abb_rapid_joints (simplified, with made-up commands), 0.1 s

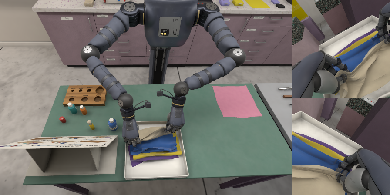R joints 71 42 -89 81 51 -42 59, 671 -203 48, 5 19 -98, 100 -1 5, 0, tips 17 47 121, 22 61 125, 5 60 125, -12 51 119, -28 57 109. L joints 81 14 -102 82 44 -57 90, 621 -41 68, 3 -19 -98, -100 1 -3, 0, tips 20 -51 120, 30 -59 126, 4 -51 122, -12 -47 120, -28 -53 109. Torso joints 741. Base. Camera 978 -198 826, -59 6 -80, 6 100 3
T_ROB_R: MoveAbsJ [71.1,42.3,-89.0,81.1,50.7,-41.7,59.1], v10, fine, tool0;
T_ROB_R: g_MoveTo 0.0;
T_ROB_R: Set_thumb [17.3,46.9,121.2];
T_ROB_R: Set_index [22.1,61.0,125.3];
T_ROB_R: Set_middle [4.8,60.2,124.6];
T_ROB_R: Set_ring [-12.0,50.9,119.4];
T_ROB_R: Set_little [-27.7,57.3,109.5];
T_ROB_L: MoveAbsJ [81.0,14.0,-101.8,82.0,43.7,-56.5,89.7], v10, fine, tool0;
T_ROB_L: g_MoveTo 0.0;
T_ROB_L: Set_thumb [20.1,-51.1,120.2];
T_ROB_L: Set_index [30.4,-58.9,126.0];
T_ROB_L: Set_middle [3.9,-51.1,122.1];
T_ROB_L: Set_ring [-12.1,-47.2,119.8];
T_ROB_L: Set_little [-27.8,-52.8,109.3];
Set_torso [741.0];
Set_base [0.0,0.0,0.0];

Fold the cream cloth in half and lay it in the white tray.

T_ROB_R: MoveAbsJ [70.8,42.0,-89.0,80.4,50.6,-41.3,59.0], v30, fine, tool0;
T_ROB_R: Set_thumb [20.0,73.2,105.8];
T_ROB_R: Set_index [19.9,40.0,116.7];
T_ROB_R: Set_middle [4.6,51.7,120.7];
T_ROB_R: Set_ring [-12.0,51.1,119.4];
T_ROB_R: Set_little [-27.8,57.2,109.5];
T_ROB_L: MoveAbsJ [80.9,13.4,-102.8,79.5,44.3,-54.5,89.0], v100, fine, tool0;
T_ROB_L: Set_thumb [19.8,-75.4,105.0];
T_ROB_L: Set_index [19.9,-37.1,116.0];
T_ROB_L: Set_middle [4.7,-47.6,120.4];
T_ROB_L: Set_ring [-12.1,-47.6,119.8];
T_ROB_L: Set_little [-27.7,-53.2,109.3];
